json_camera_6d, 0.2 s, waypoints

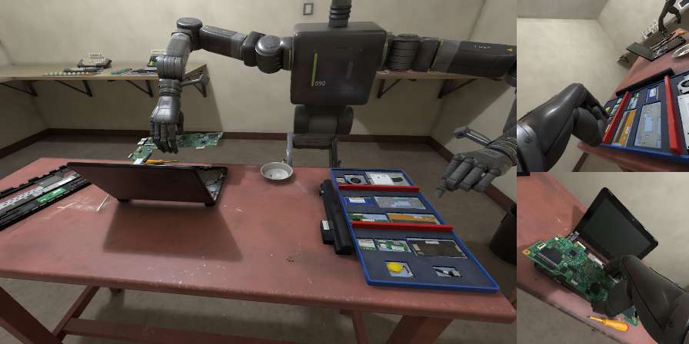R -246 -86 703, 2 84 54, -6 54 -84, 51, tips 15 16 124, 21 83 125, 4 80 125, -12 85 122, -28 79 109. L 400 48 505, -54 81 21, 73 33 60, 0, tips 22 -44 80, 18 -45 124, 6 -43 75, -10 -40 67, -22 -38 60. Base. Camera 399, -2 -84 -54
{"right": {"position": [-0.246, -0.086, 0.703], "rotation": [0.998, 0.018, -0.060, -0.061, 0.543, -0.838], "gripper": 0.051, "thumb": [0.015, 0.016, 0.124], "index": [0.021, 0.083, 0.125], "middle": [0.004, 0.080, 0.125], "ring": [-0.012, 0.085, 0.122], "little": [-0.028, 0.079, 0.109]}, "left": {"position": [0.400, 0.048, 0.505], "rotation": [-0.418, -0.482, 0.770, 0.728, 0.330, 0.601], "gripper": 0.000, "thumb": [0.022, -0.044, 0.080], "index": [0.018, -0.045, 0.124], "middle": [0.006, -0.043, 0.075], "ring": [-0.010, -0.040, 0.067], "little": [-0.022, -0.038, 0.060]}, "base": [0.000, 0.000, 0.000]}

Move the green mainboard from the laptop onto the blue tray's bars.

{"right": {"position": [-0.203, -0.084, 0.683], "rotation": [0.999, -0.034, 0.030, 0.044, 0.526, -0.850], "gripper": 0.036, "thumb": [0.015, 0.029, 0.122], "index": [0.020, 0.071, 0.124], "middle": [0.004, 0.078, 0.125], "ring": [-0.012, 0.081, 0.121], "little": [-0.028, 0.079, 0.109]}, "left": {"position": [0.400, 0.049, 0.505], "rotation": [-0.418, -0.483, 0.769, 0.727, 0.330, 0.602], "gripper": 0.000, "thumb": [0.022, -0.044, 0.080], "index": [0.017, -0.047, 0.124], "middle": [0.006, -0.044, 0.075], "ring": [-0.010, -0.040, 0.067], "little": [-0.023, -0.038, 0.060]}, "base": [0.000, 0.000, 0.000]}
